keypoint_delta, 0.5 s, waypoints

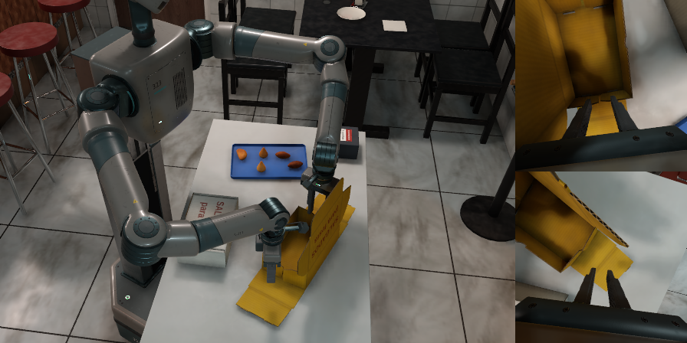R 45 1254 925, 0 100 1, -1 1 -100, 27. L 209 1287 1201, -1 100 0, -84 -1 54, 46. Base. Camera 1371, 0 67 74, 100 0 0

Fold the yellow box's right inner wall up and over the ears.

R447567416467500481532499518 L499512501498500503505499498 B500500500
